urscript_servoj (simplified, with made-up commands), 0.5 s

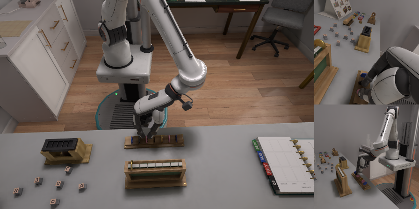R joints -42 27 103 -69 90 136, 558 206 63, 34 -8 -94, -6 -100 6, 0, tips 21 52 177, 23 81 178, 9 62 105, -14 57 94, -31 56 85. Torso joints 437. Camera 888 264 657, -63 -3 -78, -4 100 0
servoj([-0.7329, 0.4676, 1.7973, -1.1986, 1.5672, 2.3696])
rq_move(255)
set_thumb([0.021, 0.052, 0.177])
set_index([0.023, 0.081, 0.178])
set_middle([0.009, 0.062, 0.105])
set_ring([-0.014, 0.057, 0.094])
set_little([-0.031, 0.056, 0.085])
set_torso([0.437])

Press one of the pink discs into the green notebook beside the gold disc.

servoj([-0.7321, 0.4961, 1.8076, -1.1900, 1.5296, 2.4105])
set_thumb([0.021, 0.057, 0.177])
set_index([0.024, 0.075, 0.178])
set_little([-0.030, 0.056, 0.085])
